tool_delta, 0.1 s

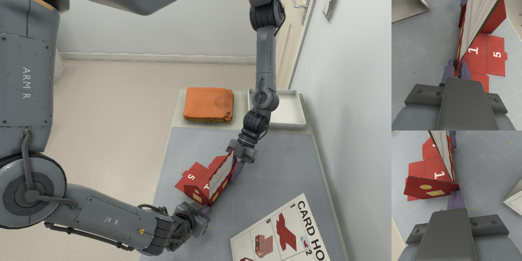R 0 751 350, 43 69 58, 80 0 -60, 0. L 92 748 475, -43 69 -58, -81 0 59, 18. Base. Camera 781, -3 73 68, 100 4 0

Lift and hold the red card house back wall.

R499500499500500500499 L500500497 B500500500
